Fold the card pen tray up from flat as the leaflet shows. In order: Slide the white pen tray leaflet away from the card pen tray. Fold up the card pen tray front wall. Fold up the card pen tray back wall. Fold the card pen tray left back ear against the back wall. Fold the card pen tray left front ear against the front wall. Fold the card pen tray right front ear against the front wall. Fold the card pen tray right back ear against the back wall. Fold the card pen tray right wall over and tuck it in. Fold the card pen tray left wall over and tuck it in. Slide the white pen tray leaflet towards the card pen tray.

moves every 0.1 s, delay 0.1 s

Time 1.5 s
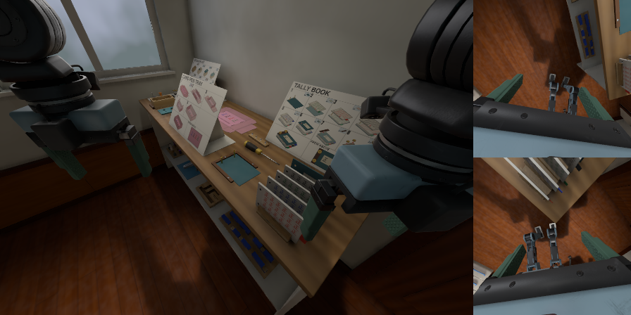C539 R539554276500600500600500505110e614514275 L442553302500600500600500505110e379513260

hold
R500497500e497510508 L500497500e500507505
R500489499e491523520 L500489500e500516512
R499481500e485526525 L500481500501500500500e502516515
R499477501501500500500e481522522 L500476500e504511514
R500477500e482513516 L500476500e507507513
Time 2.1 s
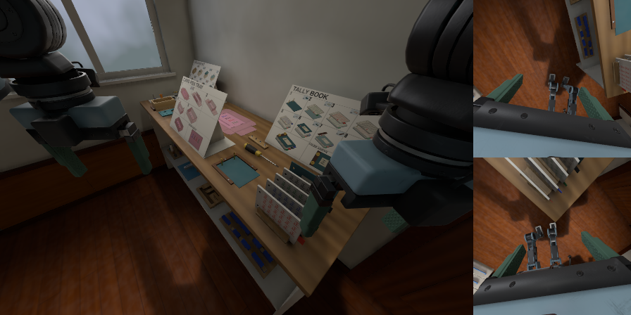C539 R538553278500600501600500505110e608530285 L442552304500600501600500505110e380525267

R500480499500500500500e491498506 L500481500e507503510
R500488500499500500500e498491500 L500489501499500500500e504499505
Le503500503
hold
hold
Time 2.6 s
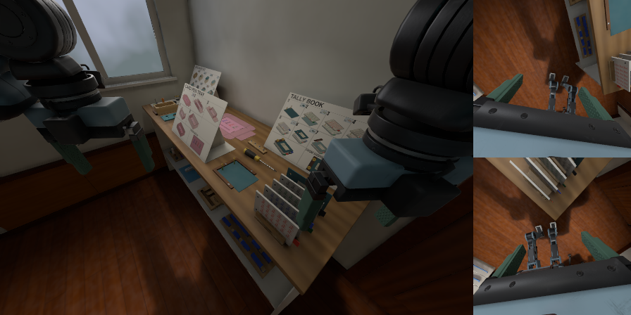C539 R538554280500600500600500505110e605535288 L442553306500600500600500505110e382533272

hold
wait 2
B501503497
B503508493
R499500501 B506512489
B508516485
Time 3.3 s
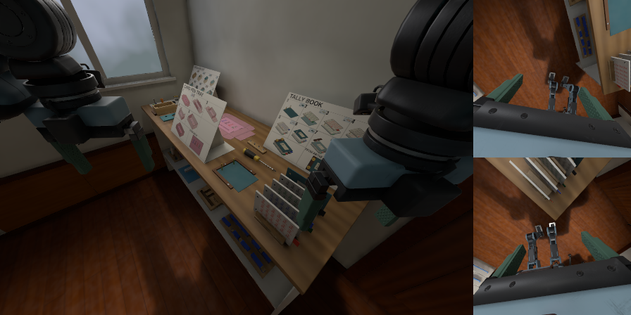C539 R538554280500600500600500505110e605535288 L442553306500600500600500505110e381532273

B509520482
B511524479
B513527475
B514530472
B515532470
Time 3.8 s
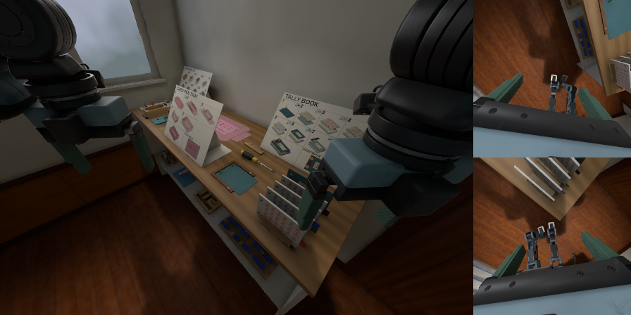C539 R538554280500600500600500505110e605535288 L442553306500600500600500505110e381533274

B516534469
B517536467
B518537466
B519537465
B518537465
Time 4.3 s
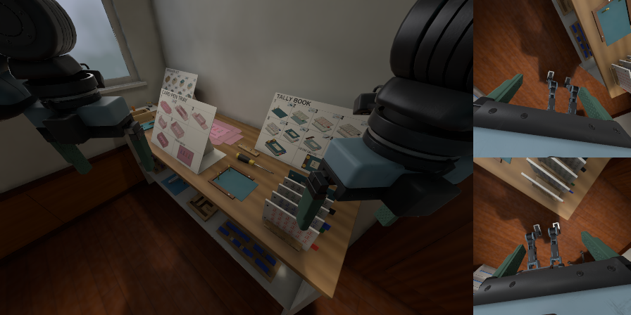C539 R538554280500600500600500505110e605535288 L442553306500600500600500505110e381532274

B518537465
B517536466
B517536468
B516534470
B515530472
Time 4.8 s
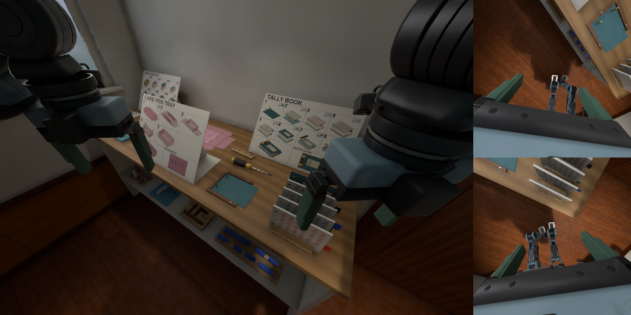C539 R538554280500600500600500505110e605535288 L442553306500600500600500505110e381532274

B513527474
B511525477
B510522480
B508517484
B506513488
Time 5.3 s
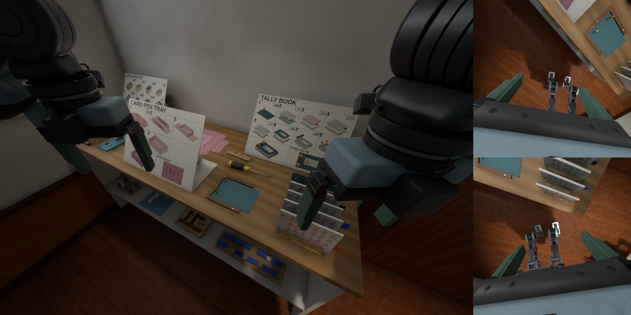C539 R538554280500600500600500505110e606535288 L442553306500600500600500505110e382532273

B504509492
B502505495
hold
B501502499
B503505498
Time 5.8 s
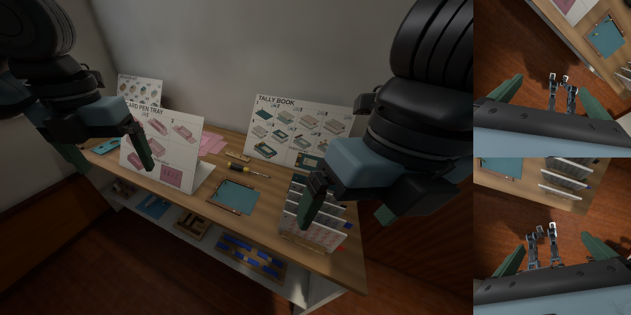C539 R538554280500600500600500505110e605535288 L442553306500600500600500505110e382532272

B504508496
B506510495
B507512494
B508514493
B509516491
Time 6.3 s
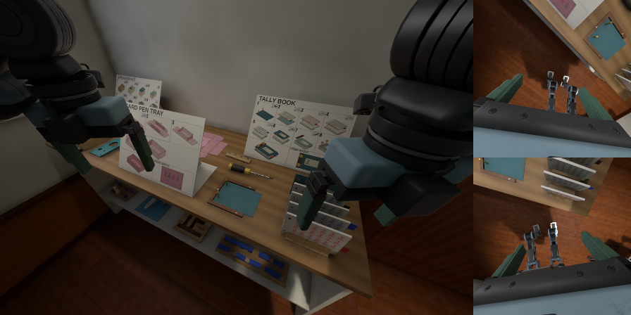C539 R538554280500600500600500505110e605535288 L442553306500600500600500505110e381532272

B511519490
B512521489
B513523489
B514525487
B515527486
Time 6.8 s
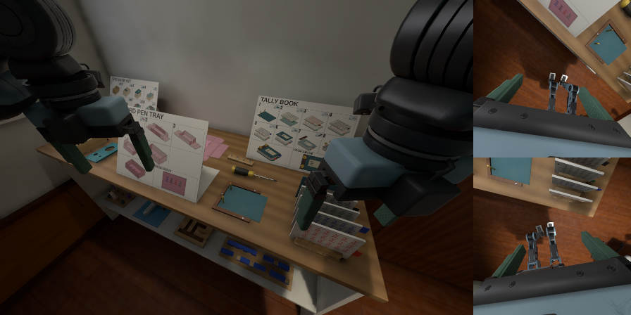C539 R538554280500600500600500505110e604535288 L442553306500600500600500505110e381532273

B517529485
B518530485
B518531484
B519533483
B520535482
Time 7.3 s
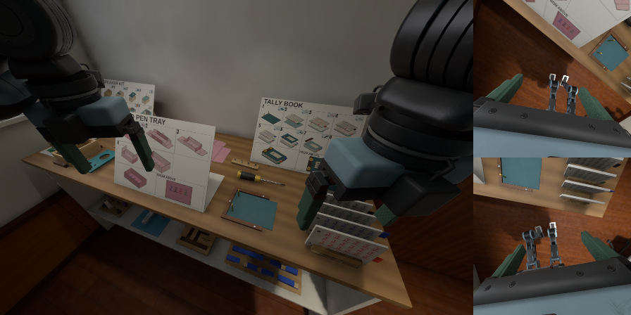C539 R538554280500600500600500505110e604535288 L442553306500600500600500505110e380532273

B521536481
B521536481
B522537481
B522539480
B522539480
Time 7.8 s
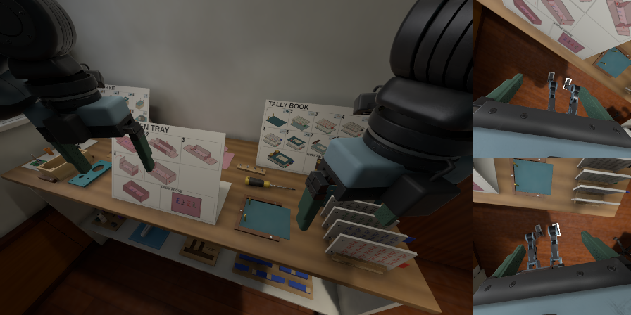C539 R538554280500600500600500505110e604535289 L442553306500600500600500505110e380532274

B523540480
B524540479
B524540479
B523540479
B523540480
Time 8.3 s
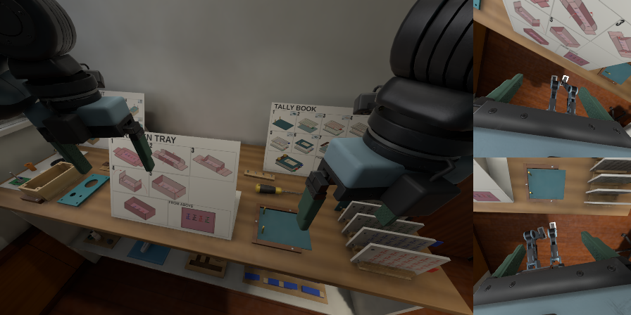C539 R538554280500600500600500505110e604535288 L442553306500600500600500505110e380532273

B523539480
B523539480
B522539479
B522538480
B522537481
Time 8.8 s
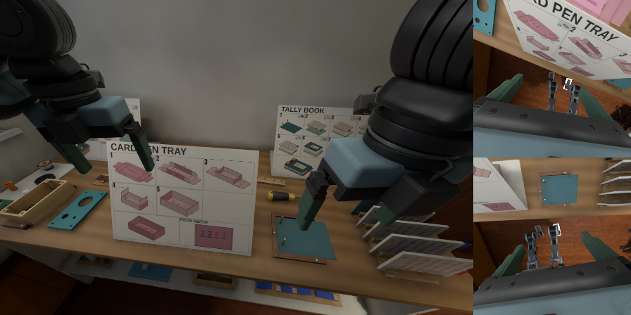C539 R538554280500600500600500505110e604535288 L442553306500600500600500505110e380532273

B521537481
B521536481
B520534482
B519532484
B518531484
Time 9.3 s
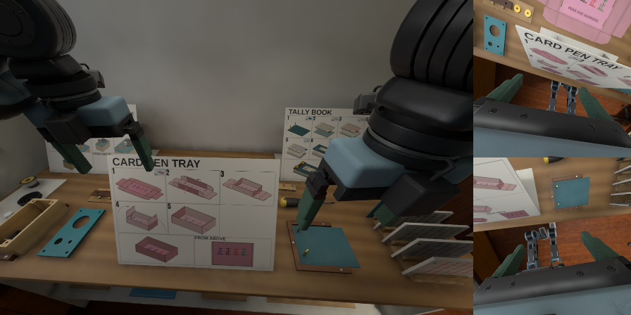C539 R538554280500600500600500505110e605535288 L442553306500600500600500505110e381532273

B517529485
B515528486
B515526487
B514524487
B513522488
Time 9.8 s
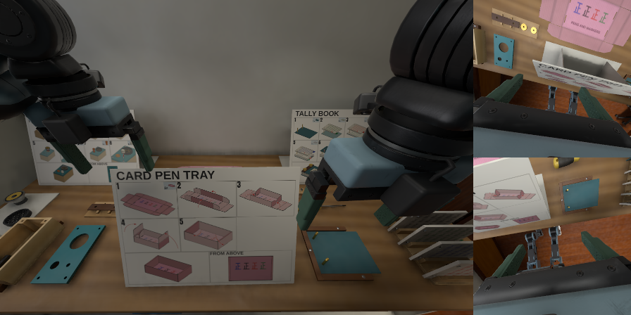C539 R538554280500600500600500505110e605535289 L442553306500600500600500505110e381532273

B511520490
B510518491
L500500499 B509516492
B508514493
B506511494
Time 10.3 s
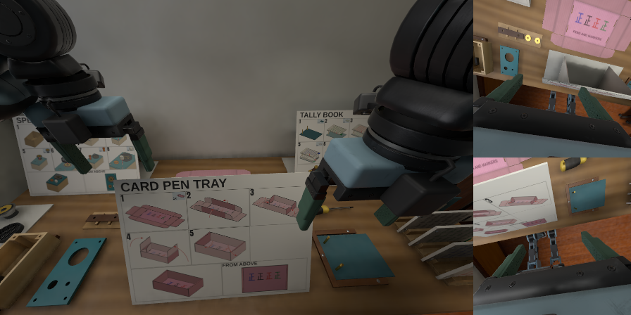C539 R538554280500600500600500505110e605535288 L442553306500600500600500505110e381533272

B505508495
B503506497
B502504499
hold
hold
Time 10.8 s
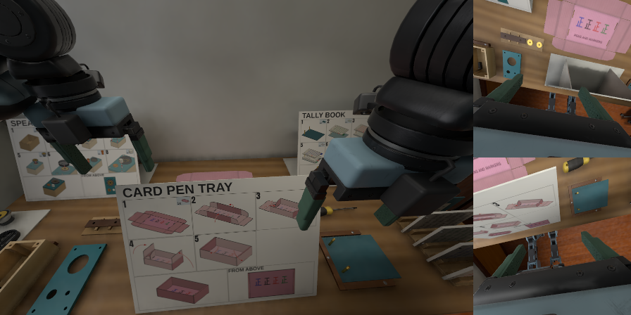C539 R538554280500600500600500505110e606535288 L442553306500600500600500505110e382533271

hold
hold
Le498488495
Le495479490
Le496476489
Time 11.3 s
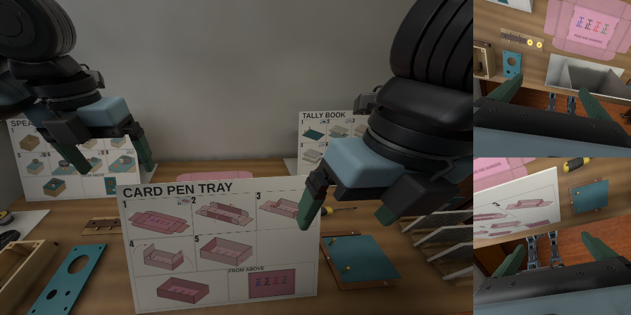C539 R538554280500600500600500505110e606535288 L442553306500600500600500505110e381528269

Le496479489
Le498478489
Le499478489
Le500476488
Le501478489
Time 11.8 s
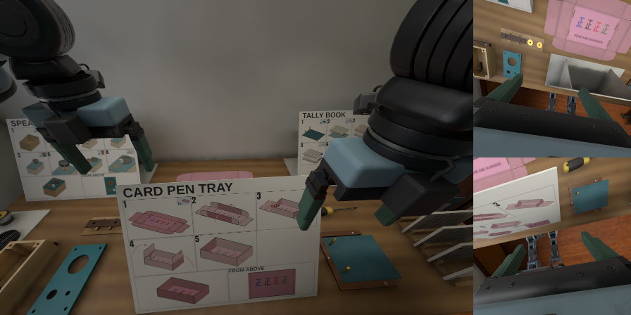C539 R538554280500600500600500505110e605535288 L442553306500600500600500505110e380516263

Le502478489
Le503479489
L501500500e505478489
Le506478489
Le506480490
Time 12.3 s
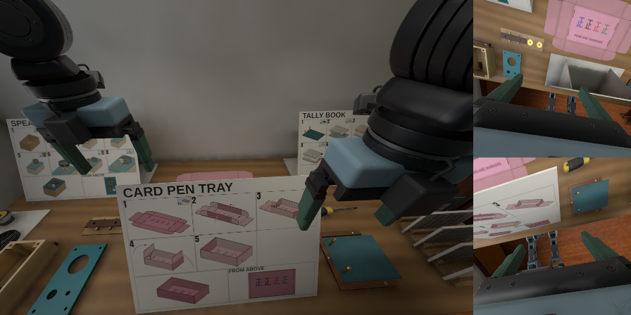C539 R538554280500600500600500505110e606535288 L442553306500600500600500505110e382504257

hold
hold
hold
R500498508500500501495e504495497 L506498503498507499493
R500496517500500501484e507491494 L513496505496514497485e507510516
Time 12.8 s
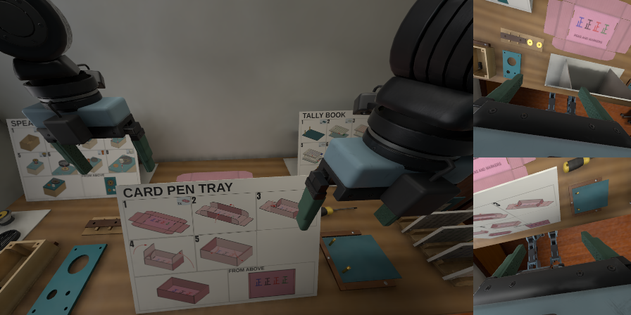C539 R538554280500600500600500505108e606535288 L442553306500600500600500504110e383502257

R500494527500500502500e508487493 L516496507495517497500e508515521
R498493535500500503486e507484492 L516497507496517497493e510514521
R498491542500500503500e505481492 L516497506496517496500e512509518
R499490547500499504484e502479493 L516497505495517496492
R497494549500499504500e498478495 L516497505496517497500
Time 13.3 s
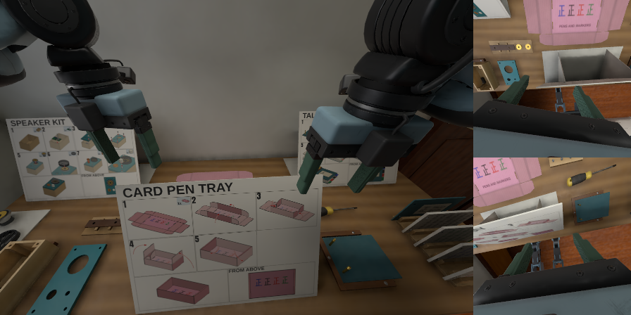C539 R538550298495600499600505505073e609525284 L450551309505599490596492473081e389507267

R496499550500500504482e494481498 L517498505496517497492
R493508549501500506500e491494504 L516498504495517497500
R491517546501500508482 L516499503495517497495
R488527541500500509500 L518500502496517495500
R487533537500500509483 L520501502496516494495
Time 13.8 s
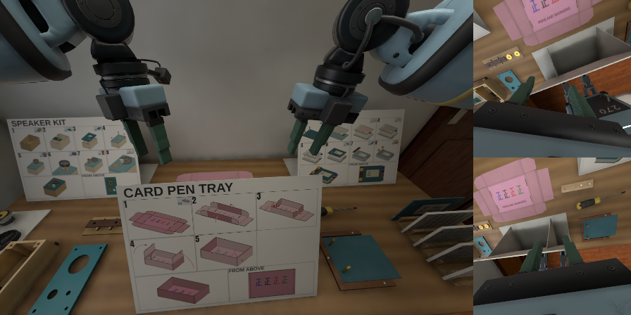C539 R535554324484599499599516506032e605526287 L459550311506598480582483445067e398510275

R486536533500500508500 L521502501496516493500
R485537531500500508490 L522502500496516493496
R486535527500500508500 L523504498496516492500
R489530523500500507494 L523505498496516492495
R491523518500500505500e494512504 L523505496496516492500
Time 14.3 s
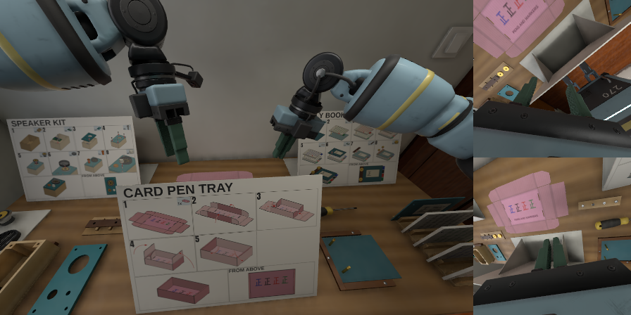C539 R528573340470595498595530506000e599538292 L471552311512595470558469425053e406515282

R493516513501500504500 L522505496496515493495e515507508
R496508507 L523506495496516493500
L523506495496516492496
L523508495496516492500
L522506496496515493496
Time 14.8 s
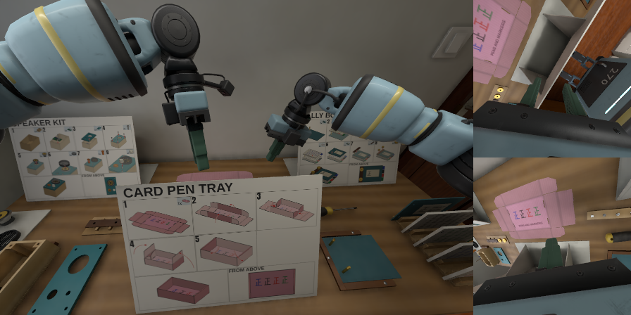C539 R526578345466594498594534506000e598539293 L483555309514590458529456415044e416520287

L520505496496514493500
L517505496497513494500
L510503498498508496500
L504501499
hold
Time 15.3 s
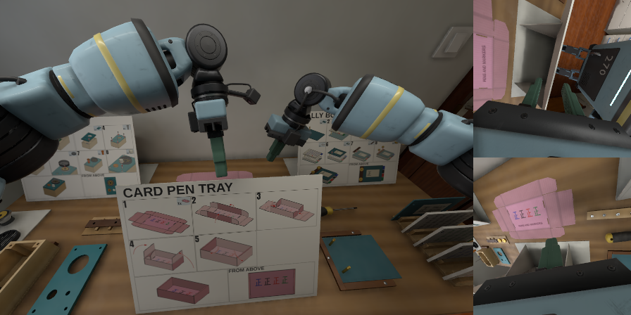C539 R526578345466594498594534506000e598539293 L492557307514586451506450414040e423524290

hold
hold
Re501493499
Re500482498 Le500496499
Re499476498
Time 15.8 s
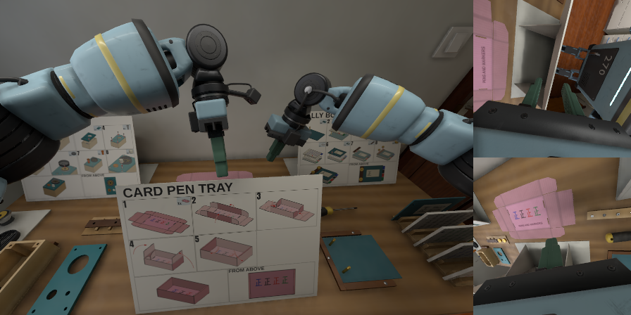C539 R526578345466594498594534506000e598535292 L492556307514586451506449414040e423523289

R500499500500500500500e498476497 Le499497499
Re497472496
Re496473496
Re495479497
Re494478496
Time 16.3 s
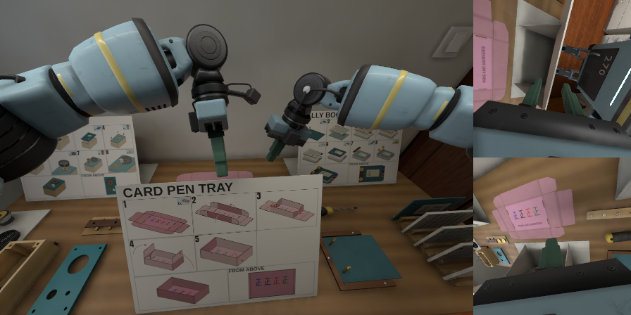C539 R526578345466594498594535506000e597523290 L492557307514586451506450414040e423523290

Re493477495
R501499500e492477495
R501500500e490479496
Re489480496
hold
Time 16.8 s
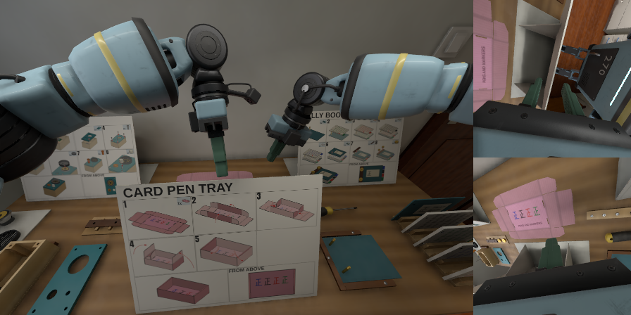C539 R526578345465594498594535506000e592512288 L492557307514586451506450414040e423523290

hold
hold
hold
hold
L499509496
L498518492
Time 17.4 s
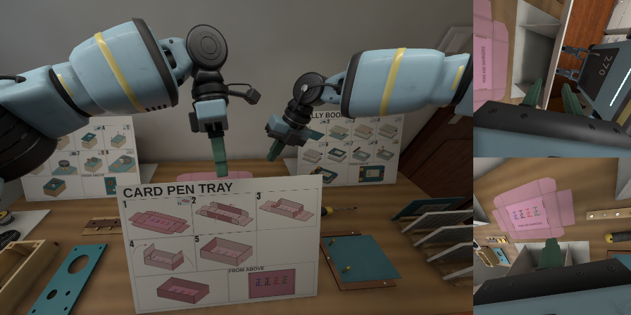C539 R526578345465594498594535506000e592511288 L492557307514586451506450414040e422524290

L499521490
L501519490500500500494
L502514492
L502509495
L501504498
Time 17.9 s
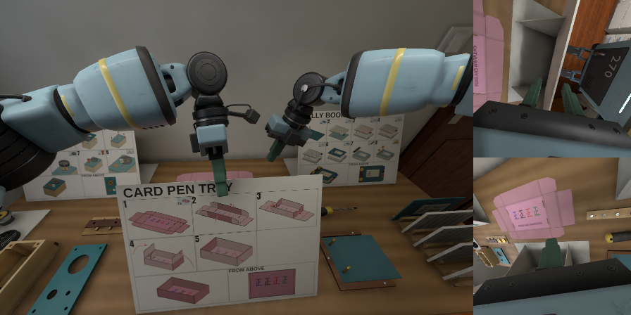C539 R526578345465594498594535506000e592511288 L492567302514586451506450414040e419529290

hold
hold
L500500500500500500466
hold
hold
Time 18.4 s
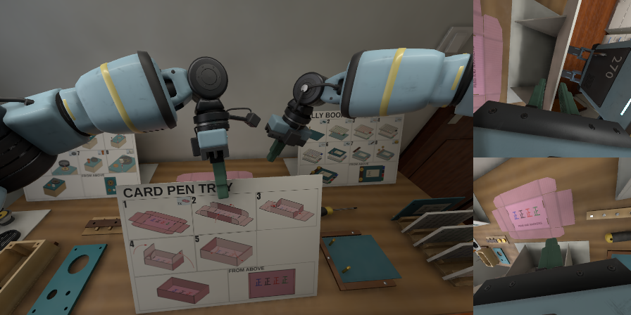C539 R526578345465594498594535506000e592511288 L492567302514586451506450414013e419529290

hold
L500500500
L501496496
L503492490
L506492481e497490497
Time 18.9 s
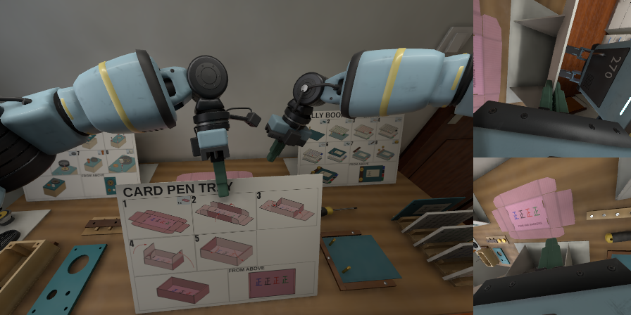C539 R526578345465594498594535506000e592511287 L493566300514586451506450414003e418528290

L507495473e496491497
L508498469
L508499469
L508500473
L506501478
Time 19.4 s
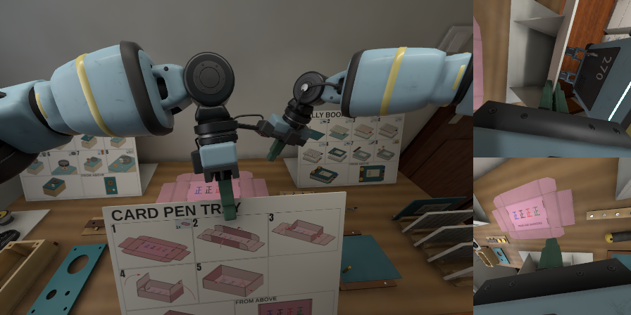C539 R526578345465594498594535506000e592511287 L497565285514586451506450413003e416525289

L504505485
L502507492
L501505497
hold
hold
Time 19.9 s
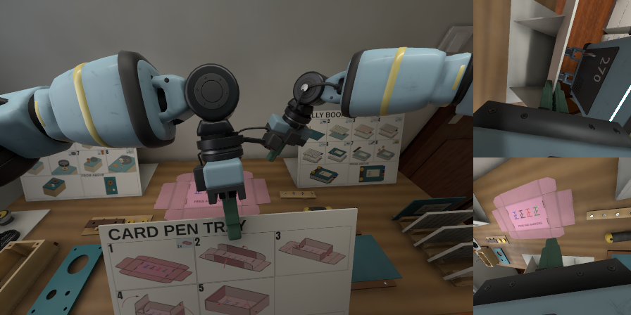C539 R526578345465594498594535506000e592511287 L498567280514586451506450414003e416526289

L500499500
hold
hold
hold
L500500500500500500512
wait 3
L500500500500500500517
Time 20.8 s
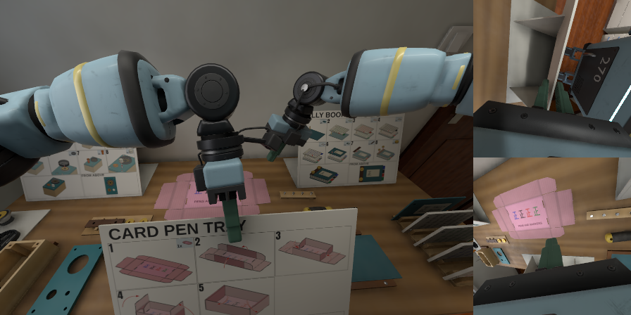C539 R526578345465594498594535506000e592511288 L498567280514586451506450414015e416526289

L500499501
R498503500 L499496503500500500504
R493509501e498509505 L498489507
R487517503500500501500e495517510 L497482511
R481525504500500502500 L496476514
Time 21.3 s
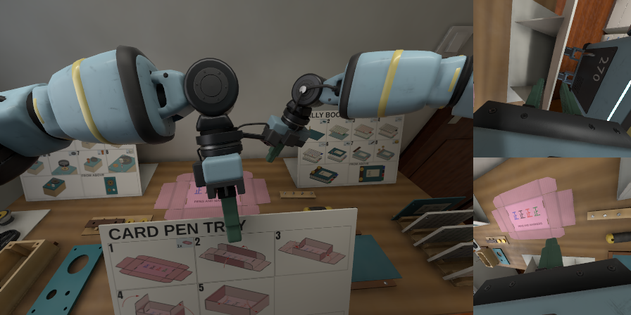C539 R524581345465594498594535506000e591515290 L498563283514586451506450414033e417525289

R475532505500500502500 L493478520501500501496
R471537506500501503500 L489489528504501502500
R468541506500501503500 L485500536507501503490e502495499
R467543506500500503500 L483509543509502504500e502496499
R468541506500500503500 L481515546511502505492e503498500
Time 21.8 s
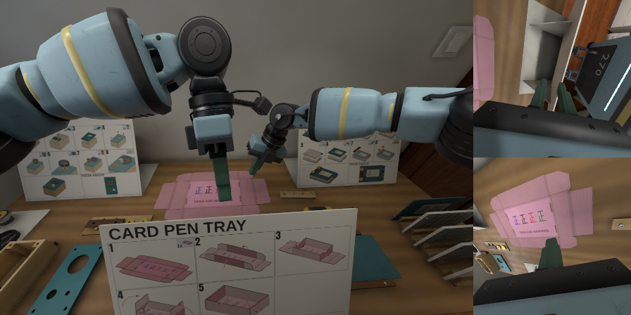C539 R509600348461592498592539505000e579528297 L492557297511590457506456410022e418521288

R471537506500500503500 L481520546512502505500e504502502
R476531505500500503500 L482526542511502505495e501507502
R482523504 L484535534510502504500e498512503
R489515502 L488543524508501503500e494515502
R494507501501500501500 L491548512506500501500
